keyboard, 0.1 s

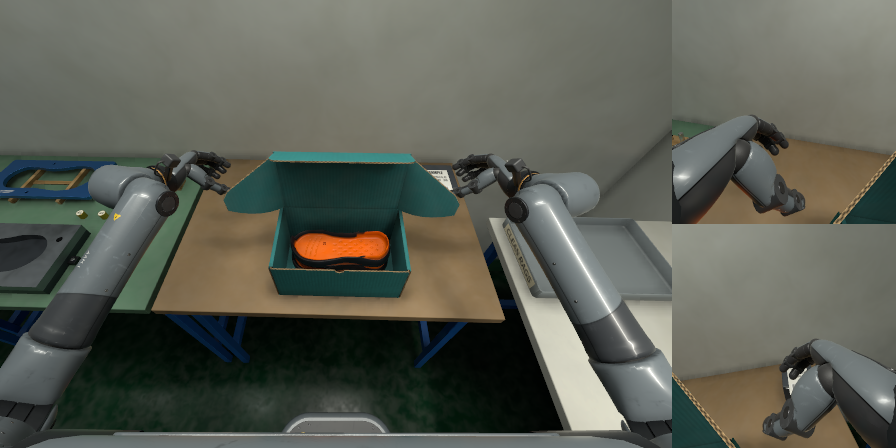R 283 462 490, -64 69 32, 40 -6 92, 65, tips 17 6 124, 27 87 125, 6 87 125, -16 87 121. L -263 465 503, 65 71 28, 35 5 -93, 65, tips 16 -6 124, 27 -87 125, 6 -88 125, -16 -88 121. Base. Head 0 52. Camera 711, 0 79 62, 100 0 0

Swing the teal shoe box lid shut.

R> x1 L> x1
